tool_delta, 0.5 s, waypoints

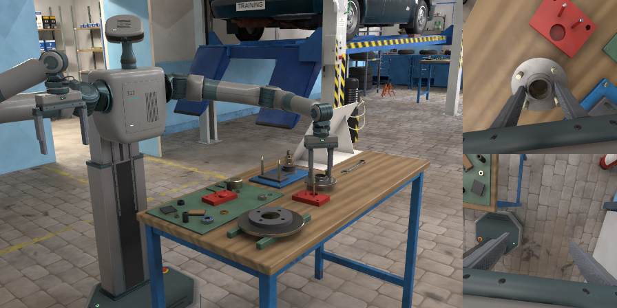R -532 324 1333, 0 100 0, -67 0 -75, 128. L 347 568 1705, 0 100 0, -100 0 -6, 63. Base. Camera 621, -1 27 96, 100 3 0

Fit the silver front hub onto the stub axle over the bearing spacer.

R500500500500500500500 L500499479500500500478 B500500500
